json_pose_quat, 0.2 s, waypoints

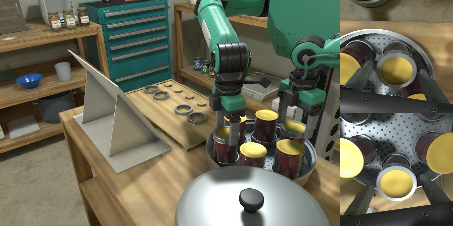R 662 156 896, 0 0 -100, 38 93 0, 84. L 497 251 896, -1 0 -100, 16 99 0, 84. Base. Camera 1136 624 1326, -47 -74 -49, -83 56 -5
{"right": {"position": [0.662, 0.156, 0.896], "rotation": [0.002, -0.192, -0.981, 0.000], "gripper": 0.084}, "left": {"position": [0.497, 0.251, 0.896], "rotation": [0.004, -0.079, -0.997, 0.002], "gripper": 0.084}, "base": [0.000, 0.000, 0.000]}

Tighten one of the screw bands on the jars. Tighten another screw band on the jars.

{"right": {"position": [0.662, 0.156, 0.899], "rotation": [0.002, 0.051, -0.999, 0.002]}, "left": {"position": [0.497, 0.251, 0.900], "rotation": [0.002, 0.164, -0.986, 0.001]}}
